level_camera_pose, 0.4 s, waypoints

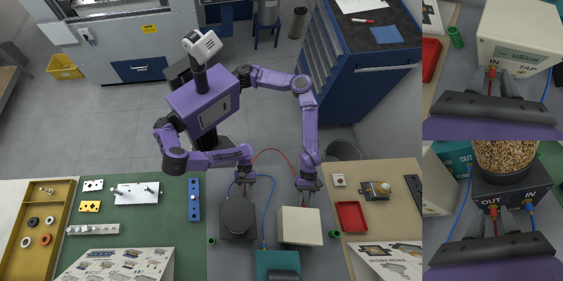R 52 1038 217, 0 59 -81, -100 0 0, 36. L 315 1037 181, -7 63 -77, -100 0 8, 36. Base. Camera 1113, -9 89 44, 99 11 0
R513759304500559419400500500036 L579759295493563423400500508036 B500500500

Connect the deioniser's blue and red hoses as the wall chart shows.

R513742316499559420400500501036 L580743307493564423400500510036
